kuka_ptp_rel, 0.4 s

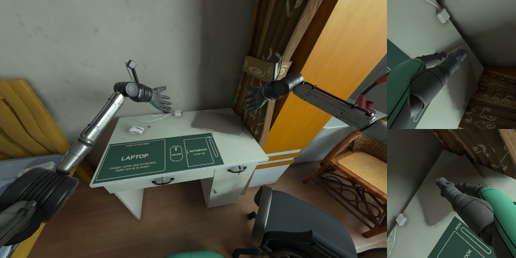R joints 69 60 -60 93 64 -53 118, 647 -255 1107, 50 73 -47, 54 -68 -50, 32, tips 69 88 87, 32 129 111, 6 141 114, -21 133 109, -46 112 94. L joints 54 22 -34 80 56 -58 110, 674 39 1120, 30 -94 -15, -64 -31 70, 34, tips 69 -88 87, 32 -132 108, 6 -141 114, -21 -133 109, -46 -112 95. Torso joints 326. Base. Head -4 38. Camera 111 -3 1391, 76 -6 -65, -7 -100 1

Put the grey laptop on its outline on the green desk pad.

R: PTP_REL {A1 0.57, A2 -1.90, A3 -0.42, A4 -1.73, A5 -0.68, A6 -0.59, A7 -0.16}
R: GRIP(32.0)
L: PTP_REL {A1 0.42, A2 -0.33, A3 0.29, A4 -2.40, A5 1.24, A6 0.54, A7 -1.86}
L: GRIP(33.3)
SET_base({forward 10.9, left 4.6, turn_left -0.84})
